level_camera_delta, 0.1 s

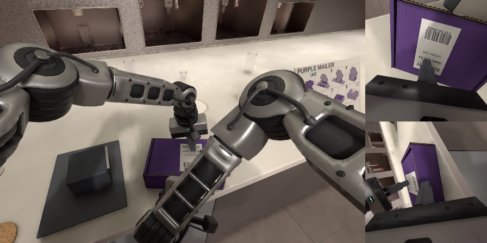R 23 445 275, 33 53 78, 0 83 -56, 0. L 35 423 401, 18 98 4, -98 18 0, 0. Base. Head -1 38. Camera 512, 0 62 79, 100 0 0

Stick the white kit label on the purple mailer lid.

R501510508499500500501 L501505481498500500500 B500500500
